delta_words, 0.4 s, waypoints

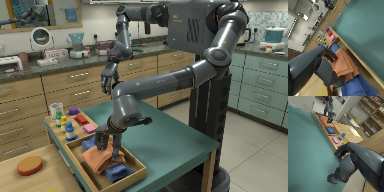R -178 413 1082, -1 100 0, -41 0 -91, 70, tips 17 3 123, 27 90 124, 6 90 124, -13 40 66. L -137 479 634, -18 97 -13, 59 0 -81, 70, tips 17 -3 124, 28 -90 125, 6 -90 124, -13 -40 67. Base. Camera 544, -1 39 92, 100 2 0

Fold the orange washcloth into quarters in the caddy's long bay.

R right 0 close 1t500500500i500500500m500501500r500499499 L right 8 near 11 close 1t500500500i500500500m500500500r500500500 B500500500
